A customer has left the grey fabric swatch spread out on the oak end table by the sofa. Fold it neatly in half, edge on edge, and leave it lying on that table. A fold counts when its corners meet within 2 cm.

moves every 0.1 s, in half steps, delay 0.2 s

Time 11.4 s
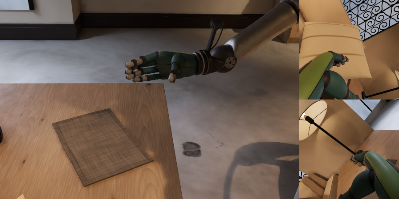C532 R506583408447501415415501553096t515488623i521606624m504606625r487607622l472604602e619544465 L550570256429489570571485569096t515512623i521394624m504394625r487393622l472396602e662522265

hold
Rm500498500
Ri498500500m500481499r500489501l500498501
Ri496500500m500456485r500458494l502476507
Ri495500500m502444462r502436467l506446496
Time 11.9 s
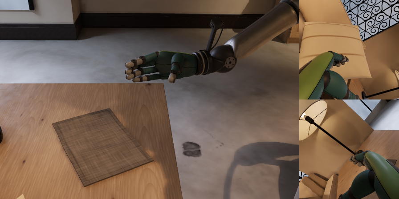C532 R506583408447501415415501553096t515488623i521606624m504601625r487604622l472604602e619544465 L550570256429489570571485569096t515512623i521394624m504394625r487393622l472396602e662522265

Rm502458456r503448447l507438468
Ri498500500m502482468r502476456l504462454
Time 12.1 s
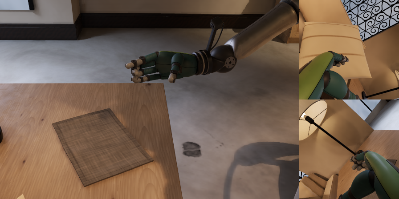C532 R506583408447501415415501553081t515488623i517606624m504562610r488564614l474578609e619544465 L550570256429489570571485569096t515512623i521394624m504394625r487393622l472396602e662522265

Rl501488464
Rm500499494l500500483
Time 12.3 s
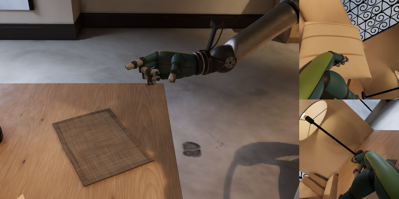C532 R506583408447501415415501553072t515488623i516604624m506545585r490540581l478542587e619544465 L550570256429489570571485569096t515512623i521394624m504394625r487393622l472396602e662522265

Ri500499500m500500496r500501495l501500494
R499500496502500495500t500506501i499494501
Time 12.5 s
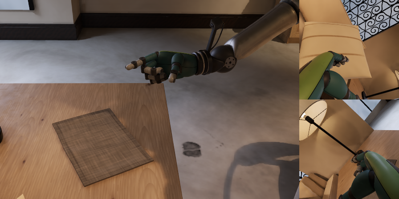C532 R506583408447501415415501553072t515488623i516605624m506544578r490540571l478539564e619544465 L550570256429489570571485569096t515512623i521394624m504394625r487393622l472396602e662522265

R495502493504498490500t500511501i499489501m500500498
R494506490508498482500t500512501i500485501
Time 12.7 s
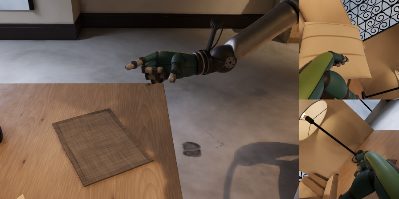C532 R506583408447502415415502553069t515489623i515603624m506544575r490540567l479539560e619544465 L550570256429489570571485569096t515512623i521394624m504394625r487393622l472396602e662522265

R490506485511496474500t500513500i500486500
R488508481513496469500t500513500i500487500
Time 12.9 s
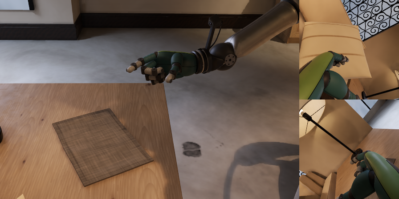C532 R505584407448508415415506552056t515498624i515594625m506544574r490541566l479539560e620543464 L550570256429489570571485569096t515512623i521394624m504394625r487393622l472396602e662522265

R486508480515496468500t500513500i500488500
R487510477515496468500t500513500i500487500
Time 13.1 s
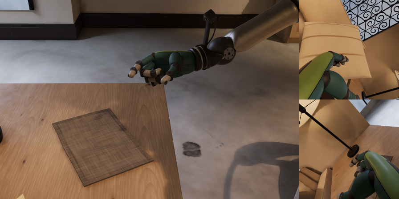C532 R504585405451518415415513552044t515505624i515585625m506544574r490540566l479539560e621544463 L550570256429489570571485569096t515512623i521394624m504394625r487393622l472396602e662522265

R487512477518498469500t500512500i500495500
R487516477520498470500i500495500
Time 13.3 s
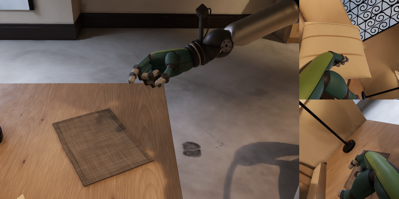C532 R502587402455529415417520551032t515513624i515577625m506544574r490540566l479539560e621545459 L550570256429489570571485569096t515512623i521394624m504394625r487393622l472396602e662522265

R486516475521498472500t500503499i500494499r500500499e481524447
R485520474524500473500t501514497i502480496m500500497r500500497l500501498e472522451
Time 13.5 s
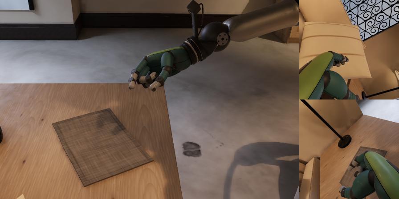C532 R501588401458537417418525552026t515518624i515575625m506544574r490540566l479539560e621547456 L550570256429489570571485569096t515512623i521394624m504394625r487393622l472396602e662522265

R484524470526502474500t500499500i500499500m501500500r500499500l500501500e464522454
R482528471528504478500t501511498i501492498m500500499r500500499l500500499e461520451
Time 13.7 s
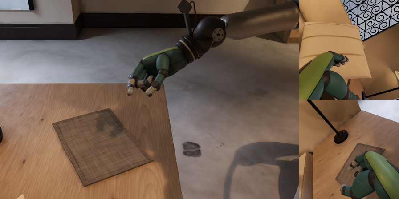C532 R500591397464550421421529555018t515523623i516568624m506543573r490540565l479539559e618550447 L550570256429489570571485569096t515512623i521394624m504394625r487393622l472396602e662522265

R482532471529508482500t499494502i499510502m500500502r500500501l500500501e463518446
R485538467530512488500r500500501e469516439
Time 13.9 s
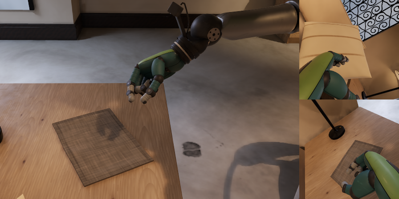C532 R498594394467561428425529559014t515525623i516566624m507543573r490540565l479540559e614553442 L550570256429489570571485569096t515512623i521394624m504394625r487393622l472396602e662522265

R485542469530516494500r500500501e475512432
R489542472528520500500t500497500e483506429
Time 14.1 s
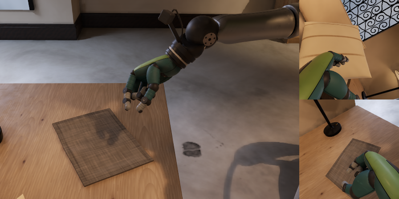C532 R496597392468568434428527563014t515526624i516567624m506543573r490540565l478539559e612554439 L550570256429489570571485569096t515512623i521394624m504394625r487393622l472396602e662522265

R491540473526522505500e488502432
R493538477523524508500e490500442
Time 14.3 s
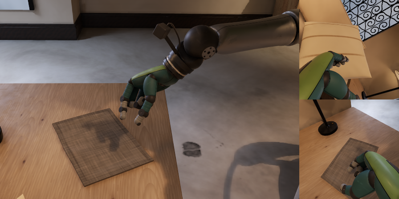C532 R495603389465575444432521570021t515522625i515572625m506543574r490540566l478540559e609555432 L550570256429489570571485569096t515512623i521394624m504394625r487393622l472396602e662522265

R494534481520524512500e486500454
R497528486515520511500e485500469
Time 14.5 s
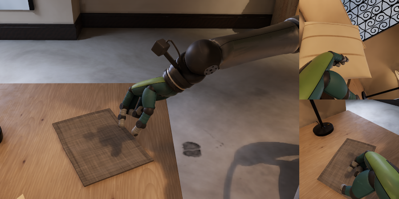C532 R494608386457579456440511579022t515521624i515572625m506543574r490540566l478540559e607555422 L550570256429489570571485569096t515512623i521394624m504394625r487393622l472396602e662522265

R498520490510514509500e486500482
R498512494505508507500e490500491
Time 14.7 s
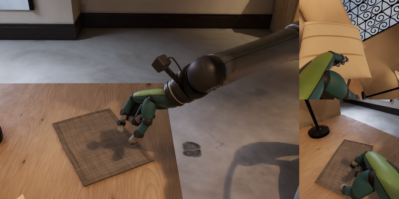C532 R493611385451579465446504584022t515521624i515572625m506543574r490540566l478540559e606555419 L550570256429489570571485569096t515512623i521394624m504394625r487393622l472396602e662522265

Re495500498
R500500500500502500500
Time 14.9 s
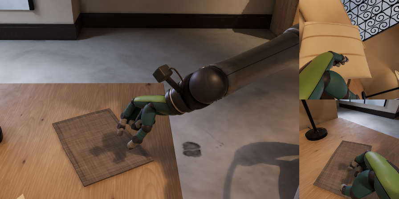C532 R493612384448579468448501586022t515521624i515572625m506543574r490540566l478540559e605555418 L550570256429489570571485569096t515512623i521394624m504394625r487393622l472396602e662522265

hold
R500500500
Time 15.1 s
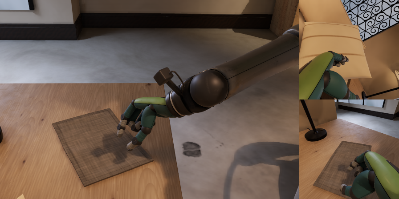C532 R493613385447579468449500586022t515521624i515572625m506543574r490540566l478540559e604555417 L550570256429489570571485569096t515512623i521394624m504394625r487393622l472396602e662522265

R492506497e486502508
R481516490e465506514
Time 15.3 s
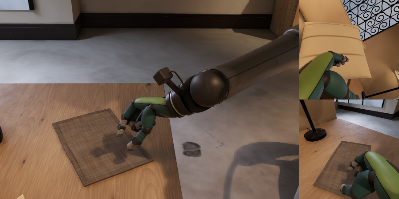C532 R493613384447579469450501586022t515521624i515572625m506543574r490540566l478540559e604555417 L550570256429489570571485569096t515512623i521394624m504394625r487393622l472396602e662522265

R474528484e447508519
R474544484e435506522
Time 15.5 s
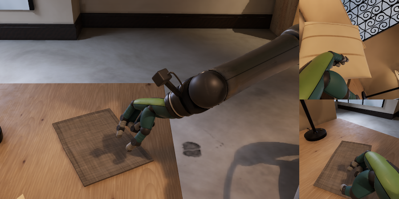C532 R491614383447579468449500586022t515521624i515572625m506543574r490540566l478540559e601556419 L550570256429489570571485569096t515512623i521394624m504394625r487393622l472396602e662522265

R478546487e438504523
R488538496e456500513
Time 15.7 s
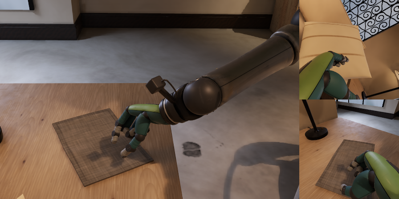C532 R489617382447579469450500586022t515521624i515572625m506543574r490540566l478540559e598556420 L550570256429489570571485569096t515512623i521394624m504394625r487393622l472396602e662522265

R496528500
R499518498
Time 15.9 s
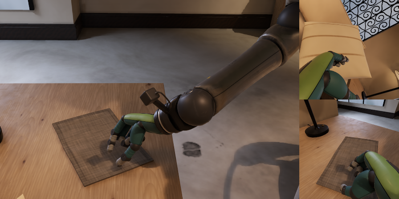C532 R486622381447579469450500586022t515521624i515572625m506543574r490540566l478540559e591556422 L550570256429489570571485569096t515512623i521394624m504394625r487393622l472396602e662522265

R500512500
R502510499
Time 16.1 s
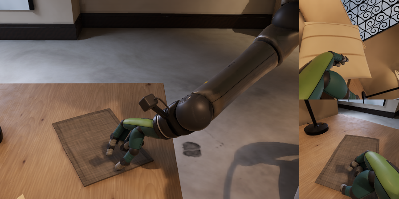C532 R486625381447579468449501586022t515521624i515572625m506543574r490540566l478540559e588556422 L550570256429489570571485569096t515512623i521394624m504394625r487393622l472396602e662522265

R502508499
R502508499502500499500
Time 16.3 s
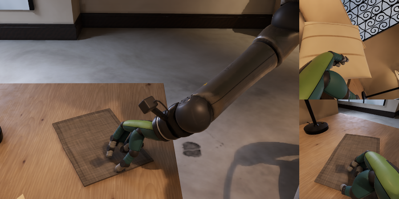C532 R486626381447579468449500586022t516521624i516572625m506543574r490540566l478540559e587556422 L550570256429489570571485569096t515512623i521394624m504394625r487393622l472396602e662522265

Ri499500500
hold
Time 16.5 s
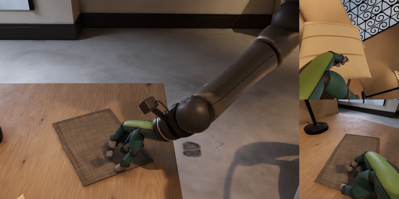C532 R486626381447579469449500586022t516521624i516572625m506543574r490540566l478540559e587556422 L550570256429489570571485569096t515512623i521394624m504394625r487393622l472396602e662522265

Rt498500500
Rt499506500i500495500
Rt499511500i500489500
Rt499511500
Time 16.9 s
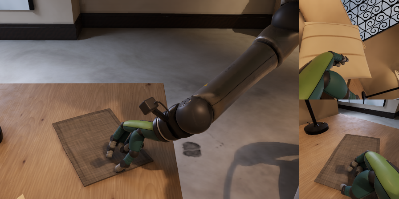C532 R486626381447579469449500586021t516522624i515572625m506543574r490540566l478540559e587556422 L550570256429489570571485569096t515512623i521394624m504394625r487393622l472396602e662522265

Rt498511500i500487500
Rt500508498i501490497
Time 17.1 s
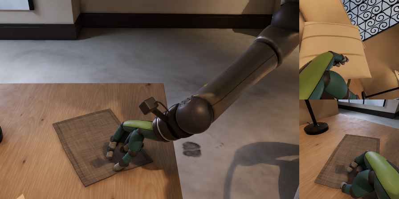C532 R486626381446579469449499586014t516527625i516568626m506543574r490540566l478540559e587556422 L550570256429489570571485569096t515512623i521394624m504394625r487393622l472396602e662522265

Rt501524491i504475490m500500497r500500497l501500498
Rt503536482i507464480
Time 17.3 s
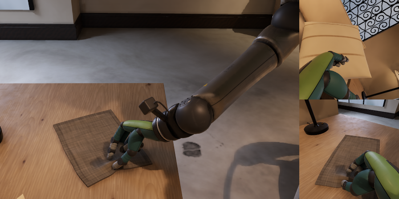C532 R486626381446579469449499586004t516533625i516561626m506543574r490540566l478540559e587556422 L550570256429489570571485569096t515512623i521394624m504394625r487393622l472396602e662522265

Rt503534482i506469482m500500497r500500497l501500497
Rm500500497r500500497
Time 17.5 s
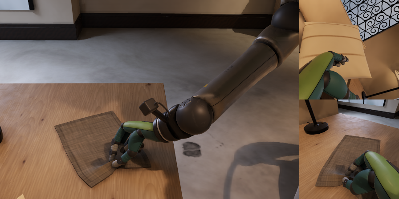C532 R486626381447579469449500586000t518538623i518555623m506544572r490540564l479540558e587556421 L550570256429489570571485569096t515512623i521394624m504394625r487393622l472396602e662522265

R501504502m500500497r500500497l501500498
Rm500500497r500500497l500500498
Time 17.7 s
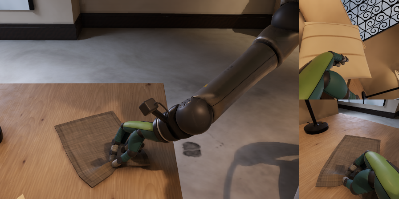C532 R486626381447579469449500586000t517539623i517555623m506544571r490540562l479540556e587556421 L550570256429489570571485569096t515512623i521394624m504394625r487393622l472396602e662522265

Rt503531484i506470483m500500497r500500497l500500498
Rt503529486i506472485m500500497l500500498
Rt502528487i505473486m500500497r500501497l500501498e493500509
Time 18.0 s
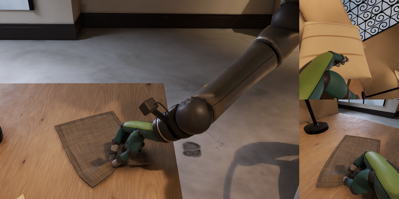C532 R486626381447579469449500586000t517539623i517555623m506544568r490540560l479540555e587556422 L550570256429489570571485569096t515512623i521394624m504394625r487393622l472396602e662522265

Rt502526488i505475487m500500497l500501498
Rt501524489i504477489m500500497l500501498e488500513
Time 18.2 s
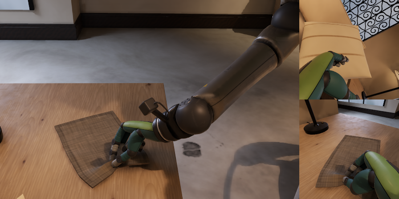C532 R486626381447579469449500586000t517539623i516555624m506544566r490540559l479540553e587556422 L550570256429489570571485569096t515512623i521394624m504394625r487393622l472396602e662522265

Rt501522490i504479490m500501498r500501499
R500506500t500520492i503480492l500501499
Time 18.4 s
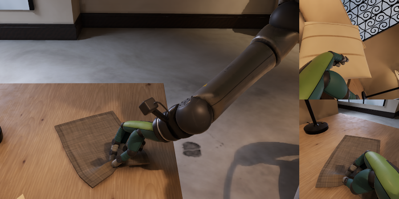C532 R486626381447579469450500586000t517539623i517555624m506544564r490541557l478541552e586556424 L550570256429489570571485569096t515512623i521394624m504394625r487393622l472396602e662522265

Rt500519492i503481492m500501499r500502499
Rt500518493i503482493
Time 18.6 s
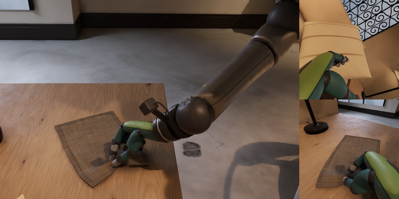C532 R486626381447579469449500586000t518538623i517555624m506545563r490541557l478541551e585556424 L550570256429489570571485569096t515512623i521394624m504394625r487393622l472396602e662522265

Rt502530485i505472484
Rt503535481i507467480r499501500
R503508501t503536481
Ri507467480
R502502499
R503494501t503536480
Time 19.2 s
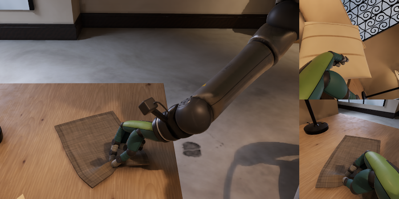C532 R486626381447579469449500586000t517538623i516554624m507545562r490543556l478542551e585556424 L550570256429489570571485569096t515512623i521394624m504394625r487393622l472396602e662522265

R499480503i507466479
R496466506
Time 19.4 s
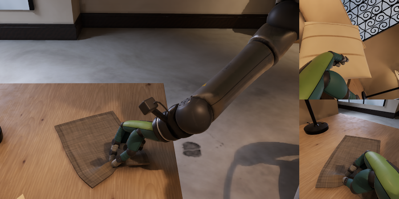C532 R486626381447579469449500586000t517538623i517554624m507545562r490543556l478542551e586556424 L550570256429489570571485569096t515512623i521394624m504394625r487393622l472396602e662522265

R494460511e502500527
R491458516e492500540
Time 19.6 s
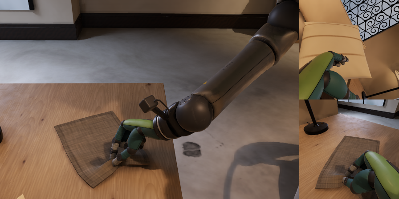C532 R486624381447579469449500586000t517538623i517554624m507545562r490543556l478542551e586556425 L550570256429489570571485569096t515512623i521394624m504394625r487393622l472396602e662522265

R492470512e489498532
R495486504
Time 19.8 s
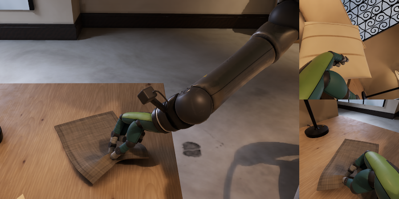C532 R486620382447579469450500586000t517538623i517554624m507545562r490543556l478542551e587557427 L550570256429489570571485569096t515512623i521394624m504394625r487393622l472396602e662522265

hold
hold
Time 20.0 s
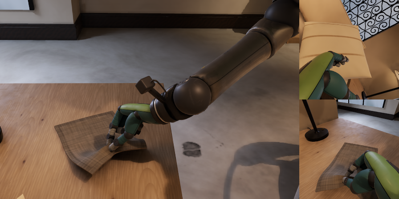C532 R485616384447579469449500586000t517538623i517554624m507545562r490543556l478542551e585556431 L550570256429489570571485569096t515512623i521394624m504394625r487393622l472396602e662522265

R499498503
R495488509495500498500e492498523
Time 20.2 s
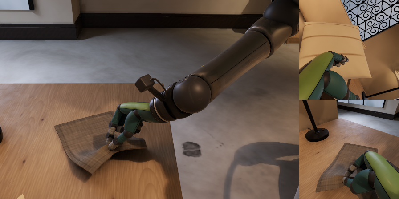C532 R485616384447579469449500586000t517538623i517554624m507545562r490543556l478542551e585556431 L550570256429489570571485569096t515512623i521394624m504394625r487393622l472396602e662522265

R488476520490500496500e482494546
R479464534484500493500e475492562
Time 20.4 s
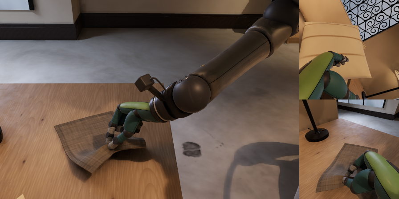C532 R484615384448579468450501586000t517538623i517554624m507545562r490543556l478542551e585556433 L550570256429489570571485569096t515512623i521394624m504394625r487393622l472396602e662522265

R473460545480500488500e480488562
R470464555478500487500e483488559
